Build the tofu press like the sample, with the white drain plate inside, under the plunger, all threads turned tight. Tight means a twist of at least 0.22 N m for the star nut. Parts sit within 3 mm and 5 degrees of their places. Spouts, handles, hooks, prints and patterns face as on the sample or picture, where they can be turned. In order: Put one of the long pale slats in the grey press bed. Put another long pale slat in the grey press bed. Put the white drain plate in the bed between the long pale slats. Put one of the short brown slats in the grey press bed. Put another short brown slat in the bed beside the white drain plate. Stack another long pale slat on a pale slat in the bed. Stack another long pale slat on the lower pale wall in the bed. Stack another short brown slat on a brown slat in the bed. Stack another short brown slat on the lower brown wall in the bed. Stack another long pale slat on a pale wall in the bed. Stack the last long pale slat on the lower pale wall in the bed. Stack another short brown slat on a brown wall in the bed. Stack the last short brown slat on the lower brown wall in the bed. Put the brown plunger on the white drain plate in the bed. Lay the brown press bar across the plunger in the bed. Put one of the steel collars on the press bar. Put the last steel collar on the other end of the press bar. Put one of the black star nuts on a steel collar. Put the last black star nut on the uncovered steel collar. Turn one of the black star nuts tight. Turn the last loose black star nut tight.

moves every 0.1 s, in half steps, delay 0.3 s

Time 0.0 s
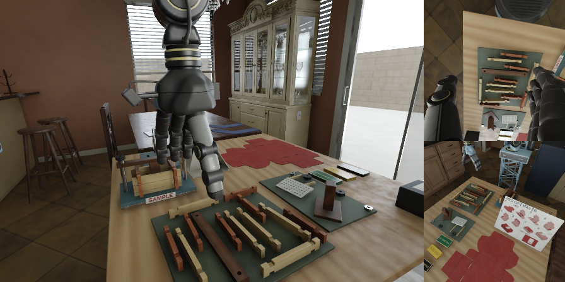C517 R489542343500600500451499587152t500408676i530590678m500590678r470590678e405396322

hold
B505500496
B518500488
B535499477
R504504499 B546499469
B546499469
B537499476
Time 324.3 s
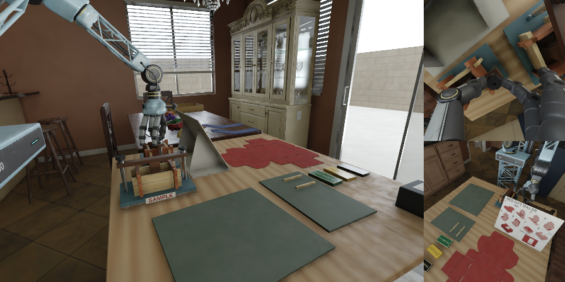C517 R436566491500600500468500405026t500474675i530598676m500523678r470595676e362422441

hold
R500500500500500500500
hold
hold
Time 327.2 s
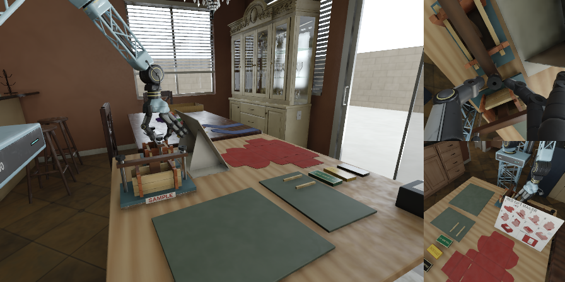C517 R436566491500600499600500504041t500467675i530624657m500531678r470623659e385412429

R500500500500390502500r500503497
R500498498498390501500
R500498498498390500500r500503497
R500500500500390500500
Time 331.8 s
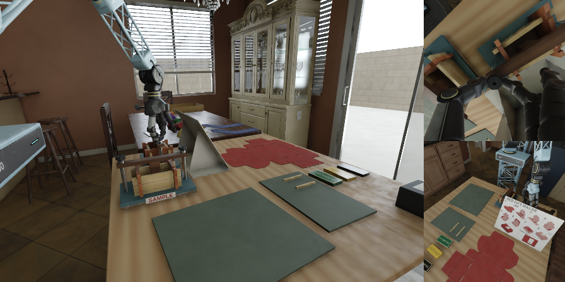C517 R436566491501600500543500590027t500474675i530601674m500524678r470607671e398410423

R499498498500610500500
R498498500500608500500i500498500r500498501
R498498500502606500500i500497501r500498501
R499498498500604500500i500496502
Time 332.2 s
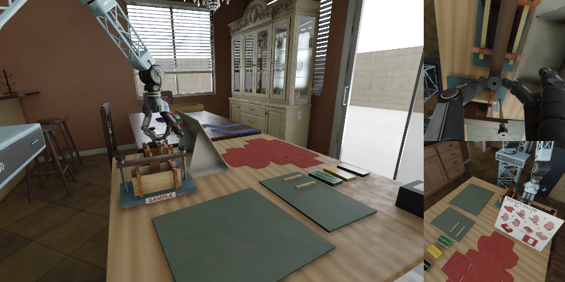C517 R436566491500600500594500533027t500474675i530599675m500524678r470603673e388412428

R499498498500604500500
R498498500500606500500
R498498500500606498500r500498501e444518527
R498500500500606500500
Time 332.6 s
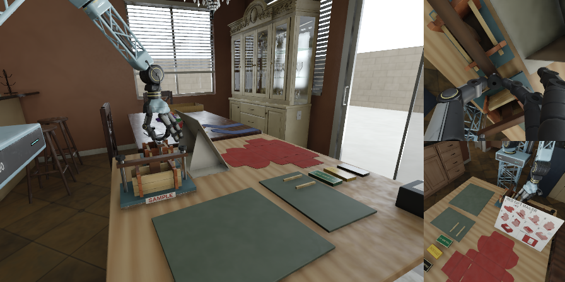C517 R436566491500600500591500460027t500474675i530596676m500524678r470601674e379414432

R498500500500604500500
R498498500500604500500
R498498500500600500500
R498500500500582500500
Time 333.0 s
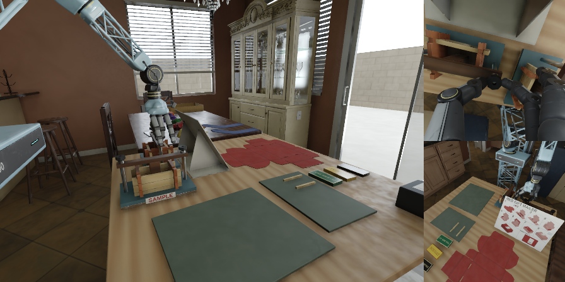C517 R436566491501600500547500412027t500474675i530595677m500524678r470600674e371417436

R498498500500560500500e467520516
R498498500500546500500
R498500500500540500500
R498498500500526500500
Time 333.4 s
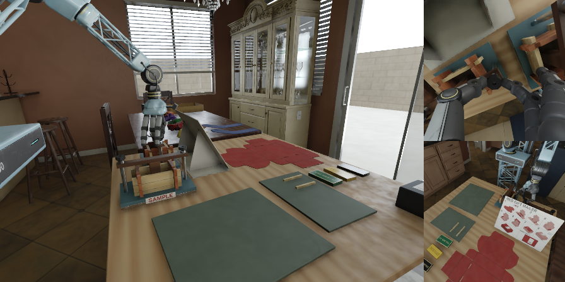C517 R436566491500600500480500402027t500474675i530595677m500523678r470600675e363421441

R498498500
hold
hold
R500500500500500500500
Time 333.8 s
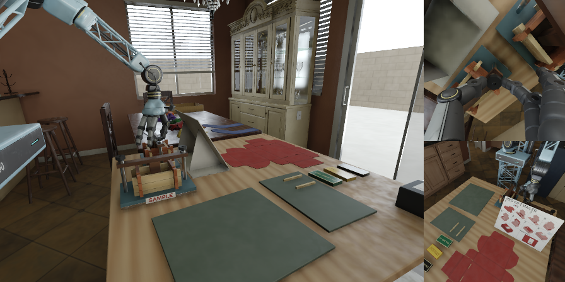C517 R436566491501600500453500412027t500474676i530595677m500523678r470600675e359424443

hold
hold
hold
R498498500500496500500t500508497m500487496r500499500
R498498500500492500500t500502499m500496499r500499500
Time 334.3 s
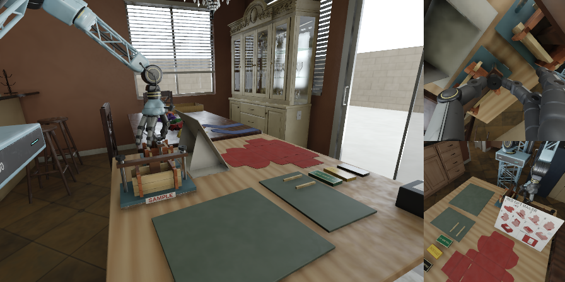C517 R436566491501600500452500412027t500474676i530595677m500523678r470600675e359424443

R498498500500488500500t500499500m500501500r500501500
R498498500500482500500r500501500
R500500500500464500500t500499500m500501500
R500500498500442500500t500499500m500501500
R502500499500420500500t500496500m500503500
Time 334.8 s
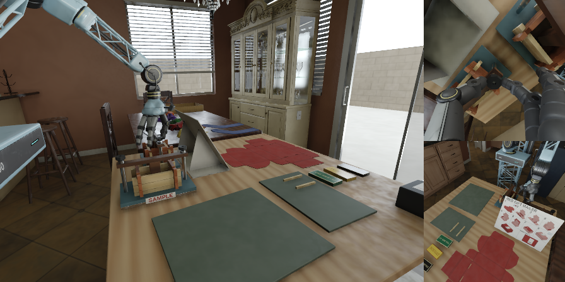C517 R436566491501600500456500410029t500473676i530595677m500524678r470599675e359424443

R500500498500406500500t500494500i500511494m500506500r500509494
R500498500500398500500t500493500i500517491r500517489
R500498498498396500500t500497500i500517490r500518487
R500498500498394500500i500516489m500501500r500515489e542482480
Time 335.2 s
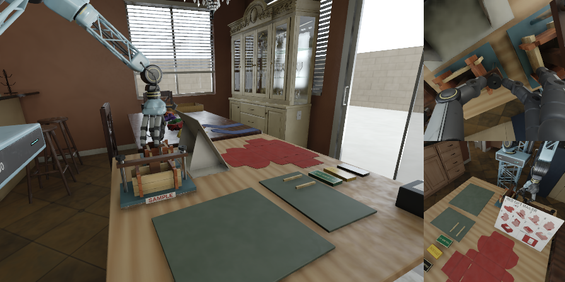C517 R436566491501600500501500400034t500470676i530595677m500527678r470600675e366419439

R500500500500394500500t500501500i500512491r500510492
R500500500500394502500i500512491r500507494
R502498499500396502500
R500498498500396500500r500502498
